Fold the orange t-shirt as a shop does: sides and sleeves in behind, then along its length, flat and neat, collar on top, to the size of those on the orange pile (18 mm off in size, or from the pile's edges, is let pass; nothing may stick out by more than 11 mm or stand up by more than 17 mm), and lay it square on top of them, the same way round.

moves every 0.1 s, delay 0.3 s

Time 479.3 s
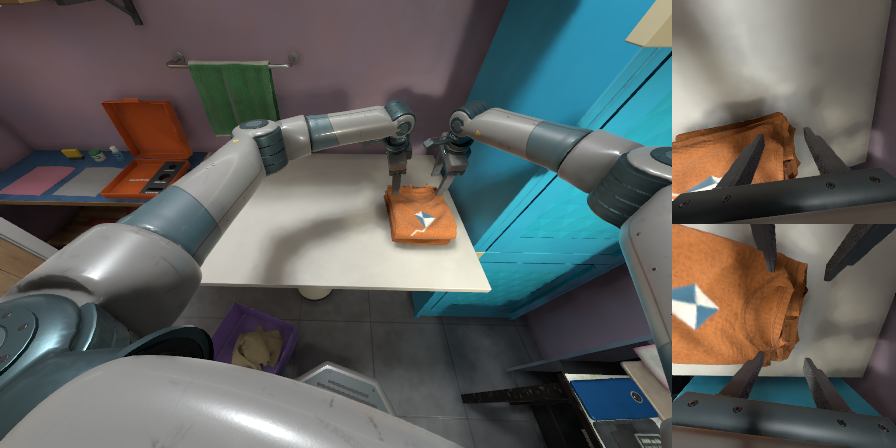C551 R588631403510597523500477597072e611553308 L550631404519596522500478597072e458566357 E518550

R499501505 L500500505
R500500507 L499499506
R500500507 L499499507
R500499507 L499499508
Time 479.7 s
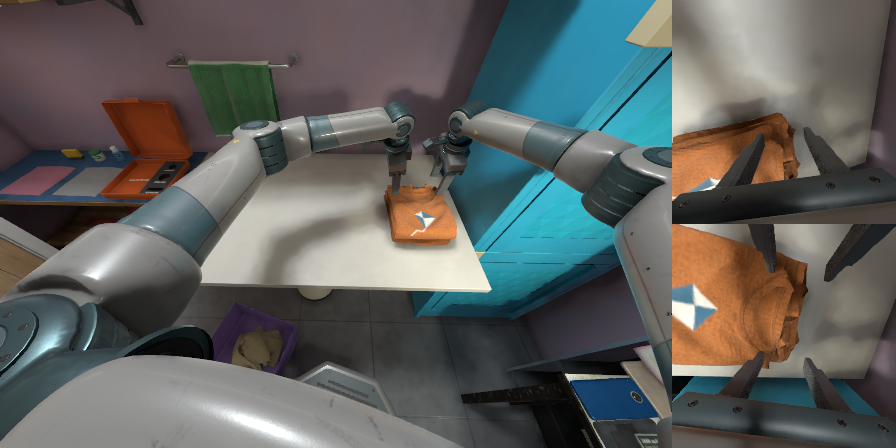C551 R588632404510597522500478598072e609553309 L550632404519596522500477597072e458567357 E518550

R499499507 L500500508
R500499506 L500499507
R500499505 L500499505
hold
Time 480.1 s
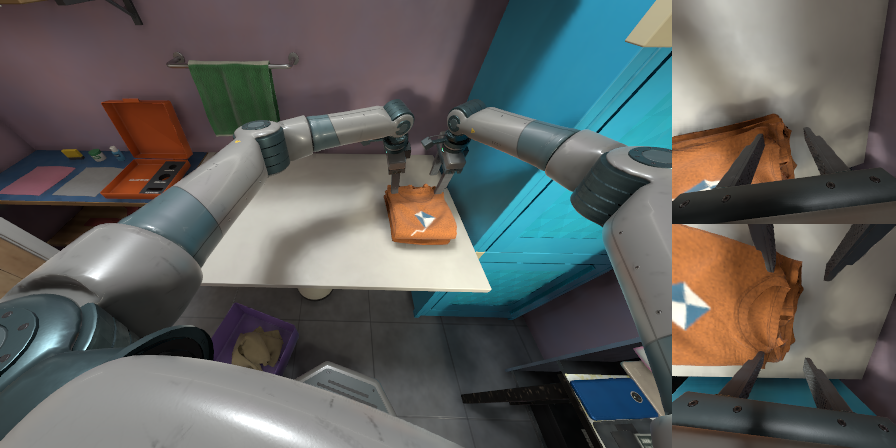C551 R588632407510597522500478598072e606554310 L550632407519596522500477597072e459567357 E518550

hold
R499499499
L499499499
hold
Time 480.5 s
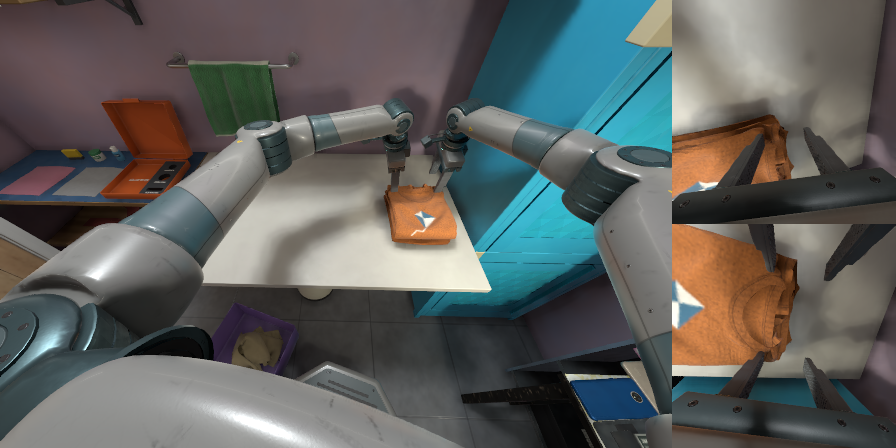C551 R588632408510597522500478598072e604555311 L551632409519596522500477597072e460567356 E518550

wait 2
R499499500501500500496 L499499500500501498496
R498499501501500500489 L499499501500501497489
R497499502 L498500503
R496500503500500501492 L498500504500501497492
R494501504 L498500506500501497500
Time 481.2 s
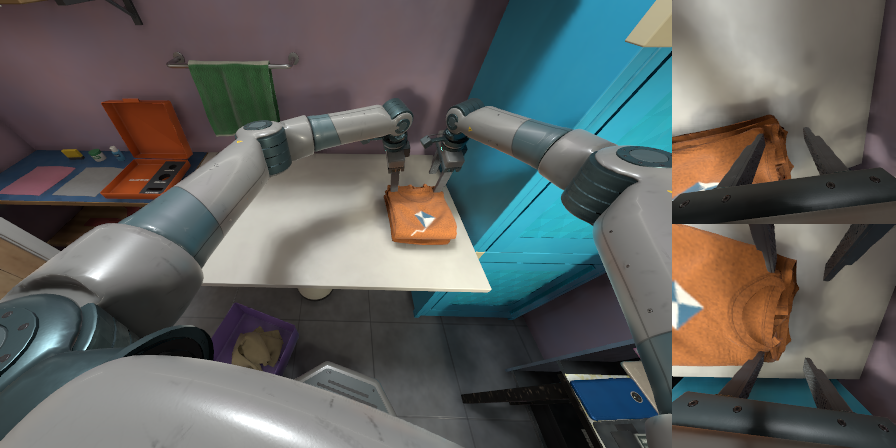C551 R588632409510597522500478597061e604555312 L550632409520595522501477597061e460567356 E518550

R494501506500500502493 L498500506500501497493
R492501507 L498500507500500497500
R493501507500500501495 L498501507500500497495
R494501507 L499501507
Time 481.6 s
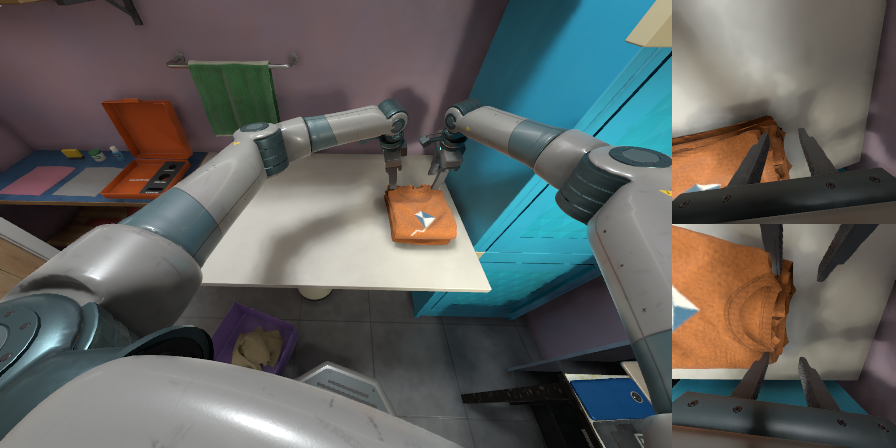C551 R587633410509597522500478597046e602555312 L550632411523595522501477597046e458568357 E518550

R496501508500500500497 L499501507500500498497
R496500509 L500500507
R498499509 L500500507
R498498509 L500498506
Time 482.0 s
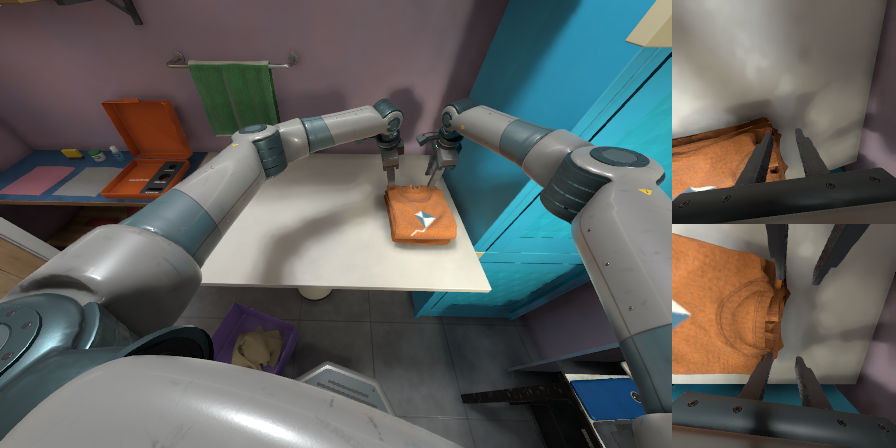C551 R585633413508597522501478598038e598557314 L550633413526594522500478597038e457569357 E518550

R499496507 L499496505
R499493505 L500493504
R500490503 L499491502
L500492501
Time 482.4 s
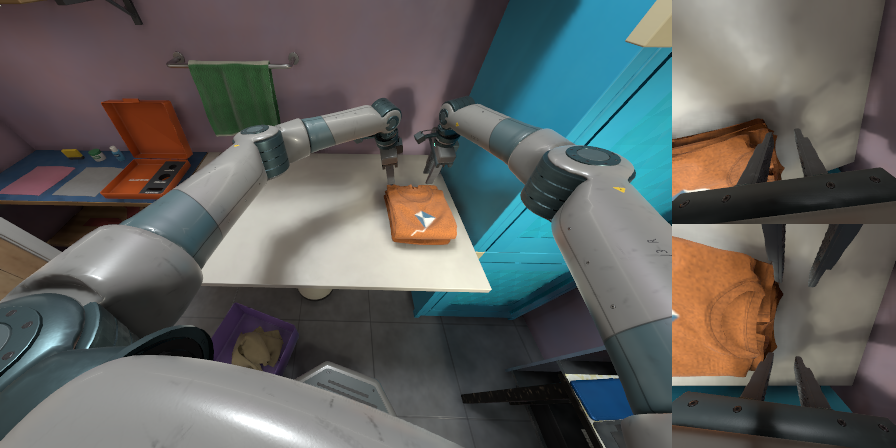C551 R584633416507597522501478598038e591558316 L550633416527594521500478598038e458569356 E518550

R500494499
hold
hold
hold
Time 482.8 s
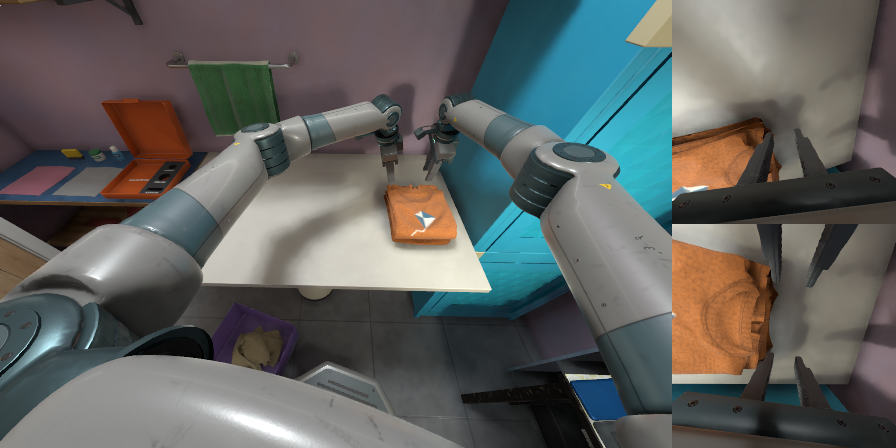C551 R584631418507597522501478598038e587557318 L550631417527594521500478597038e459568356 E518550

hold
hold
R500498495
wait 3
R499498497
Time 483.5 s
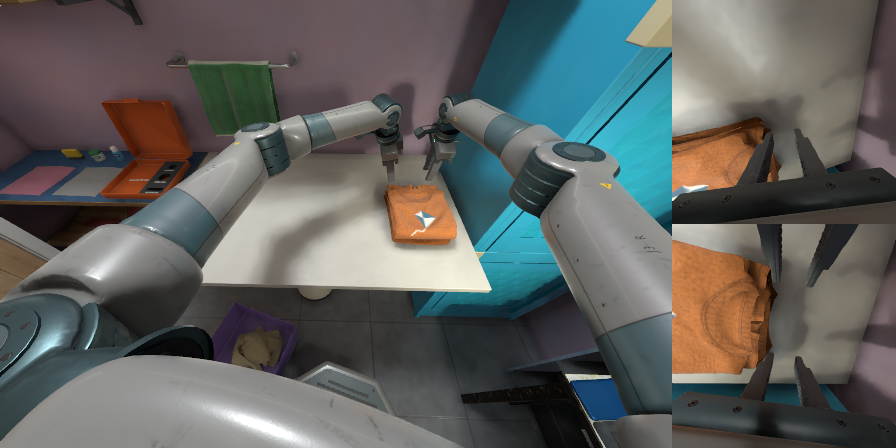C551 R584631418508597522501478597038e587557318 L550631417527594522500478597038e459568356 E518550

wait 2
R500497496 L499497497499500501500
R501495494499500500500 L499495495498500502500
R502493492498499501500 L500493493497500502500e509492499
R503492490497499501500 L500492492497500503500
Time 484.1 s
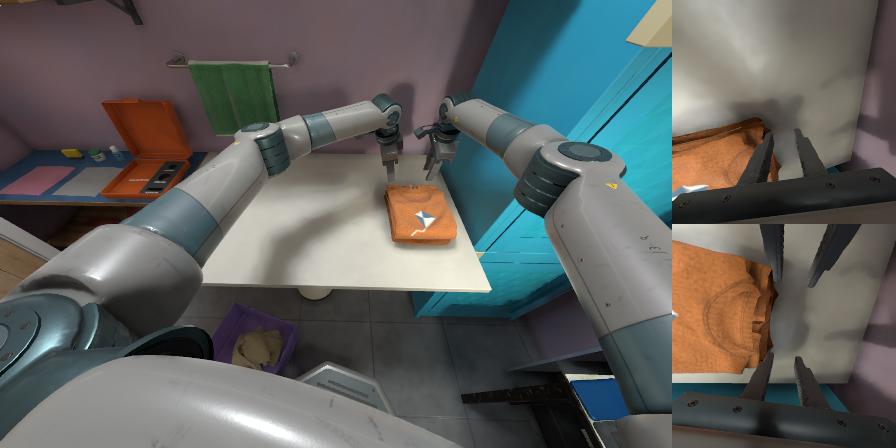C551 R584631418508597522501478597038e588557317 L550631417527594522500478597038e459568356 E518550

R503491489496499501500 L500491491496500503500
R503491487496500500500 L500491489496500503500
R503492486495500500500 L500493488495499503500
R504494485495500500500 L500494487496499503497
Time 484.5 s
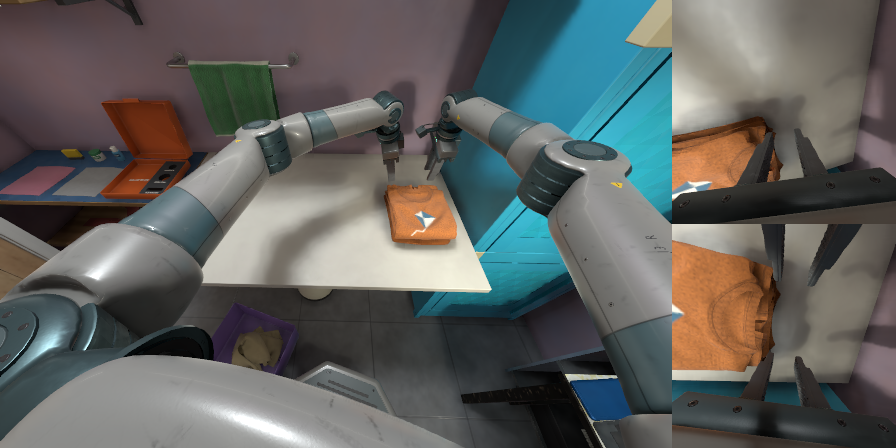C551 R585630416507598521500479598038e589556317 L550630416525595519500480598038e460566356 E518550

R504496483495500500500 L499496485495499503497
R505497481495500500500 L499498483495500503500
R505499479495500500500 L499499481495500503500
R505500478495500500497 L500500480495500502500
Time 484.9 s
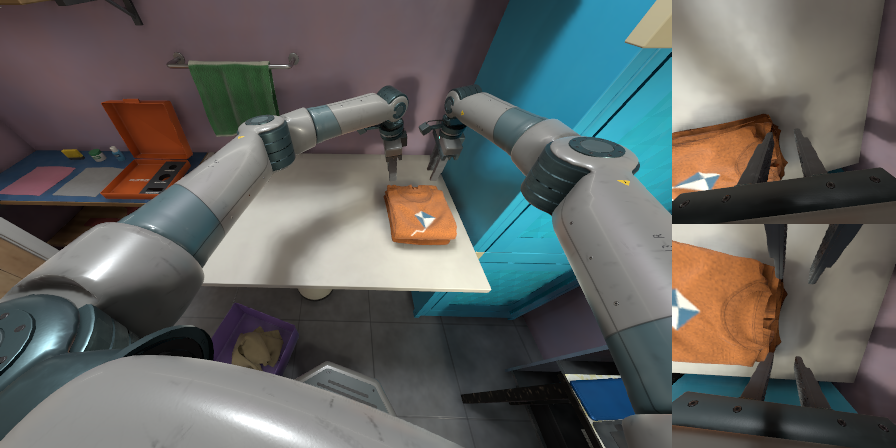C551 R586628413507599516500484599038e590554317 L550628413522596515500485599035e463564356 E518550

R505501477495500500500 L499501480495500502500
R505501477496500500500 L499502480495500502500
R504501479496500500500 L499502482496500502500
R503502483496500500500 L499502484496500502500
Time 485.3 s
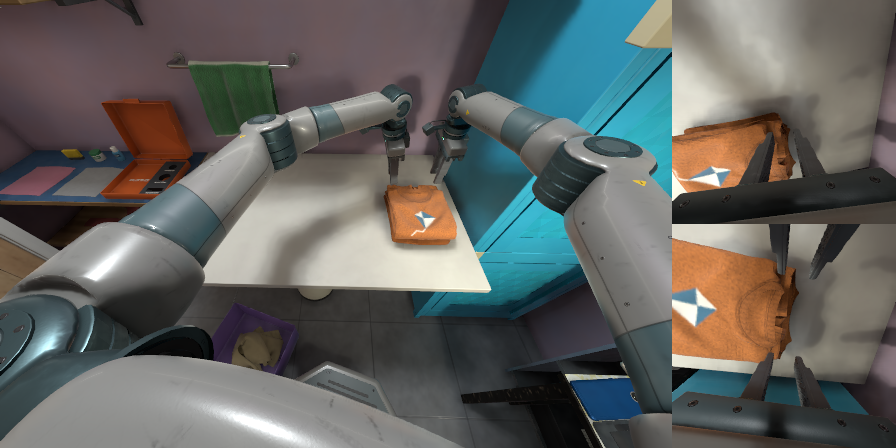C551 R587628408507599511500489599038e594553316 L550627407519598510501490599035e464563356 E518550

R501503487496500500500 L500503488497500501500
R501505490496500500500 L499505492497500501500
R500507492497500500500 L499508494497500501500
R500509494497500500500 L499510495497500501497
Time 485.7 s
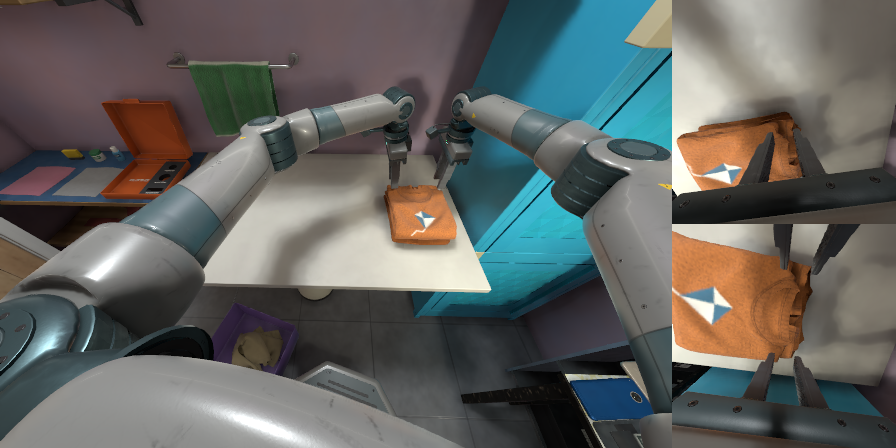C551 R589628402507600506500494600035e600553313 L549628402517598505501495600035e464564356 E518550

R500511495 L499510496
R500512496498500500500 L499510496498500500500
R499511496 L499509498
R499509497499500500500 L499508498
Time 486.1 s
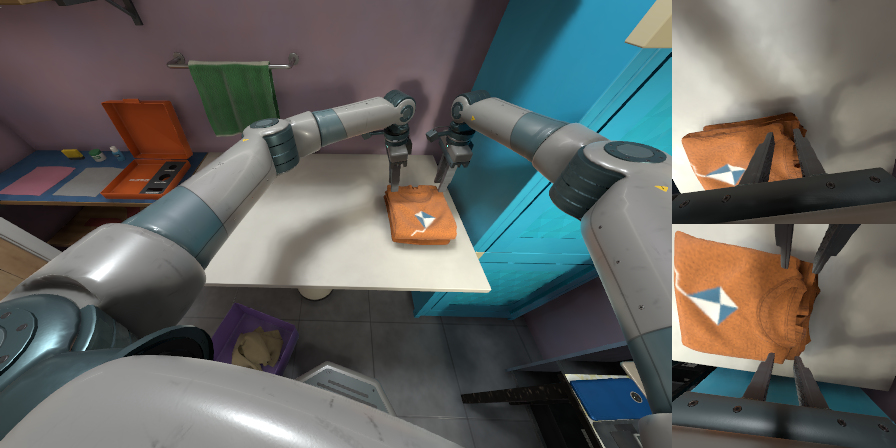C551 R589630399507600502500498600035e599554313 L549631400516599502501498600033e465566356 E518550

L500505499
R499502498
R499500498500500500497
hold
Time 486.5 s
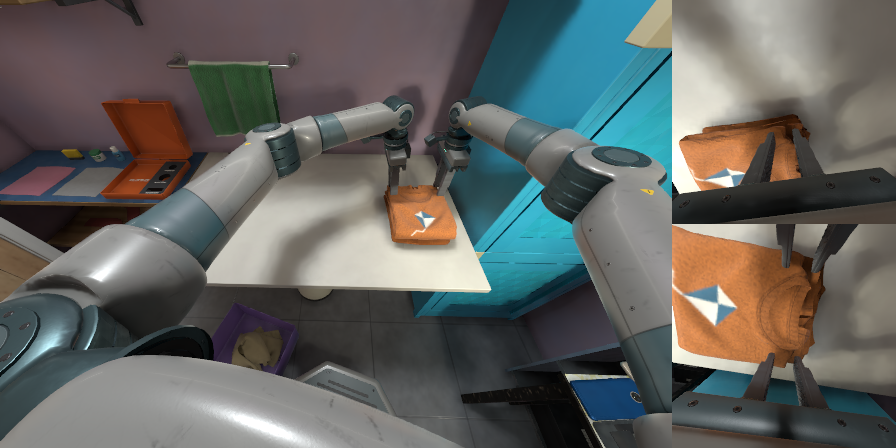C551 R589634399507600500500500600035e598557314 L549634399516599500501500600032e465568355 E518550

L499499498
hold
hold
L499499499
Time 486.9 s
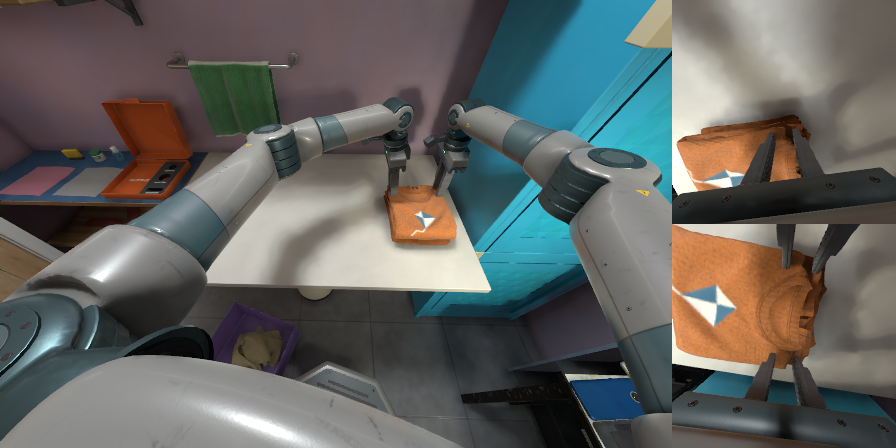C551 R589635399507600500500500600032e597557314 L549635399516599500501500600032e466568355 E518550

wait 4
R500499499
hold
hold
hold
L500500499
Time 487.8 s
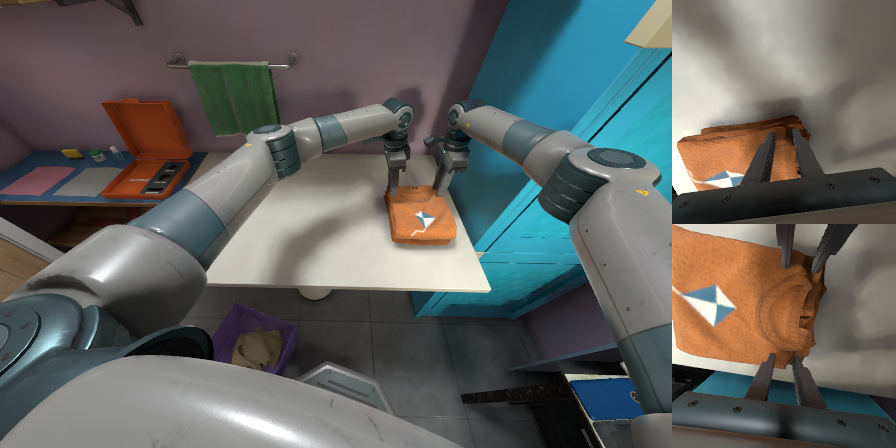C551 R589635399507600500500500600032e597557314 L549635399516599500501500600032e465568355 E518550

R499499498500500500493 L499501499500499500493
R499499497 L499502498
R499499496500500500493 L499502497500499500493
R500499495 L499501496500500500500
R500499495500500500496 L500500495500500500496
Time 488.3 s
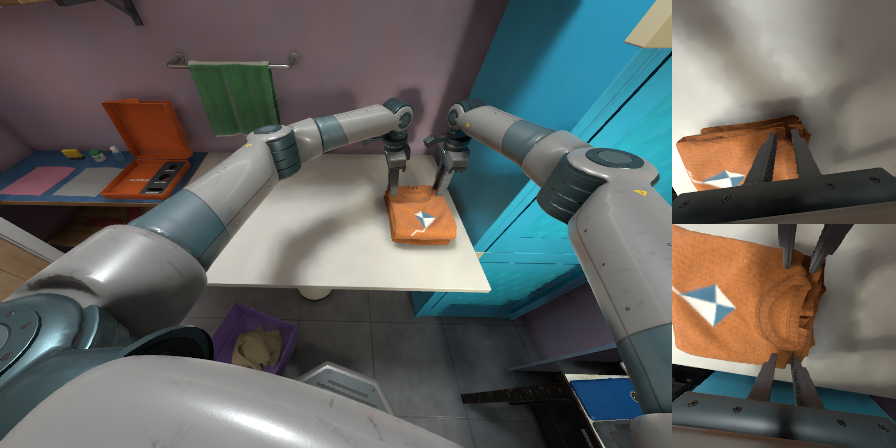C551 R589635399507600500500500600025e597557314 L549635399516599500500500600025e465568355 E518550

R500499495
R499499495500500500495 L500499495500500500494
R499499495 L499499496
R499499495500500500497 L499499495500500500497
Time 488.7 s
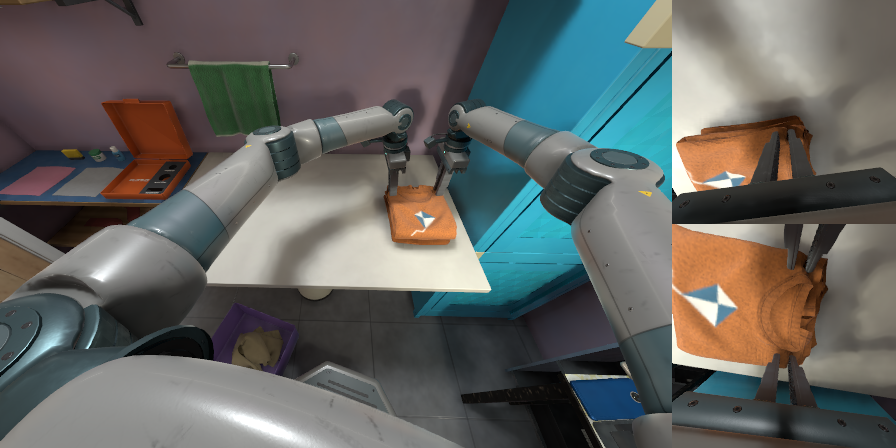C551 R589635398507600500500500600016e598557314 L549636398516599500500500600016e465569355 E518550

R500499495 L499499495
R500499495500500500495 L499499495500500500495
R500498495 L499499496
L500499497
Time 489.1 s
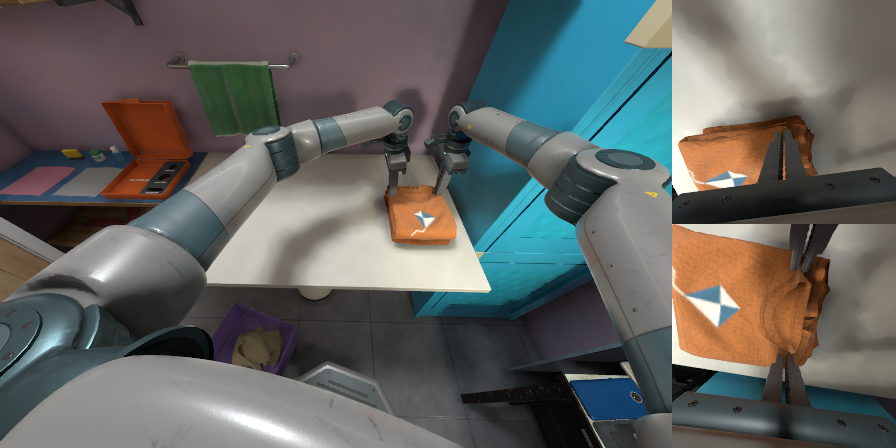C551 R589636397507600500500500600006e600557313 L549636398515599500500500600005e464569355 E518550

L500499497
R499499498 L500499498
hold
hold
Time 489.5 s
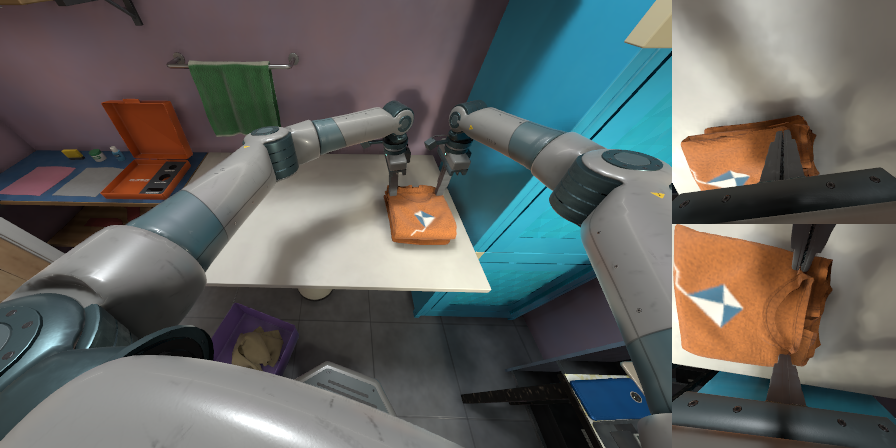C551 R589635396507600500500500600000e601557313 L549636397515599500500500600002e464569355 E518550

hold
R499498500500500500510
R498498501501500499520
R498497503
R498497504502500499509
R499496505
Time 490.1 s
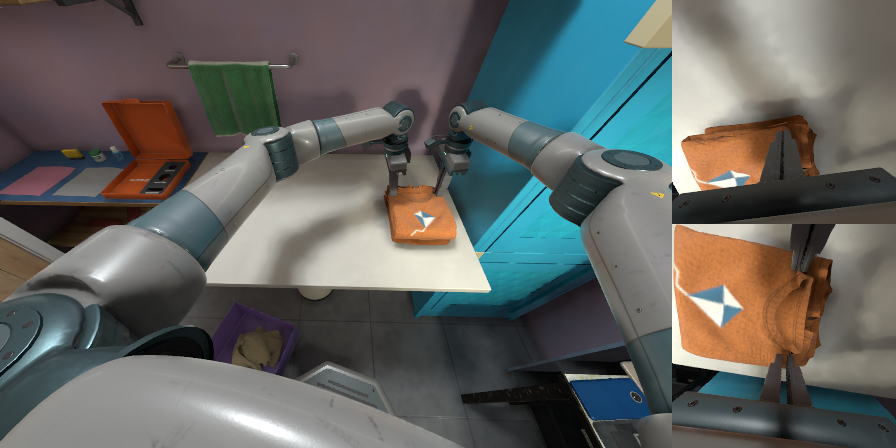C551 R589635396507600500500500600020e601557313 L549636397515599500500500600002e464569355 E518550

R500497504501500500505
R500498503
R500500501499500500500
R499502500
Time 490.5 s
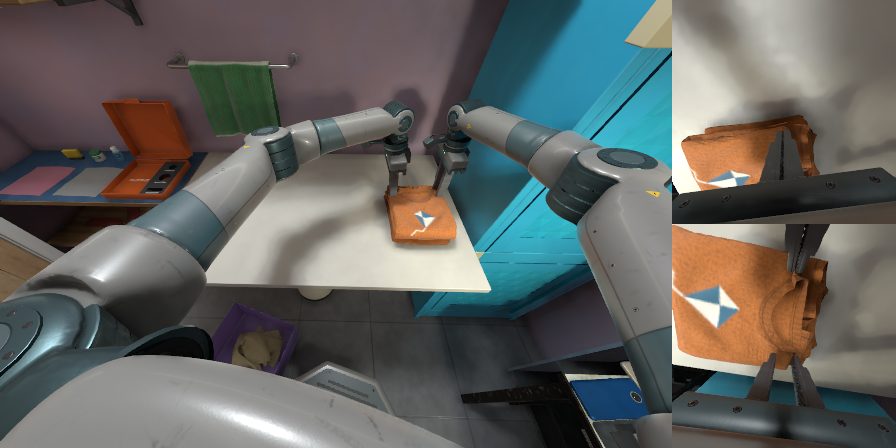C551 R589635398507600501500499600034e600557313 L549636397515599500500500600002e464569355 E518550

R499503499499500500500
R499504498
R500503498
R500502498
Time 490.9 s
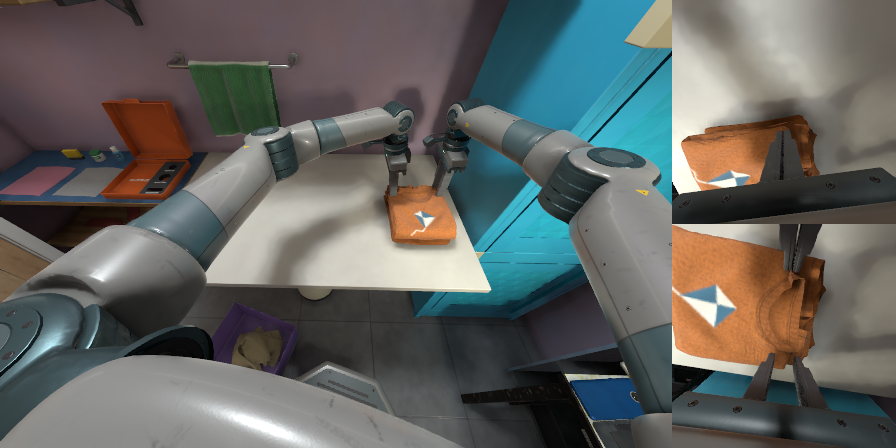C551 R589635399507600500500500600034e597557314 L549636397515599500500500600002e464569355 E518550

hold
hold
hold
R500501497
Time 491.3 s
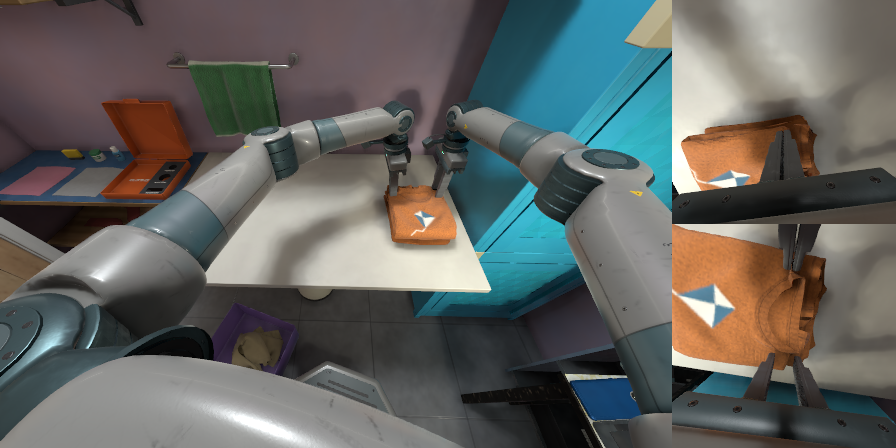C551 R589636399507600500500500600034e596558315 L549636397515599500500500600002e464569355 E518550

R500502497
R500503497
R500502498500500500493
R500501497
R499500496500500500496
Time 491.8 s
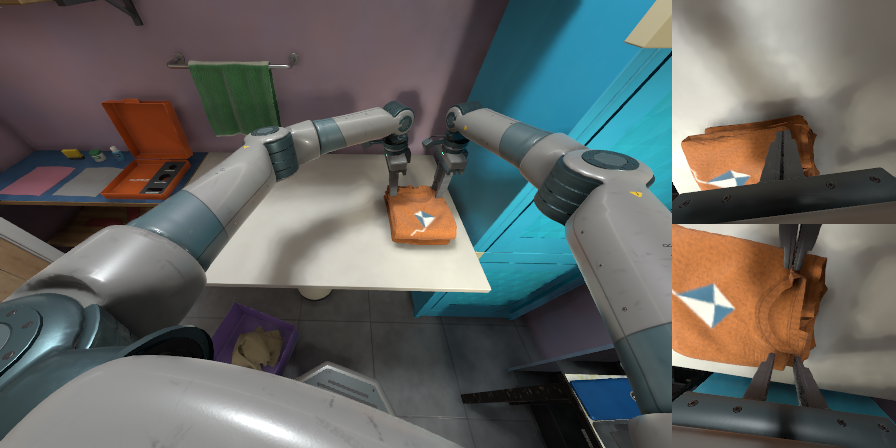C551 R589637399507600500500500600034e596558315 L549636397515599500500500600002e464569355 E518550

R499500495
R500500495500500500494
R500500494
R500499494500500500496
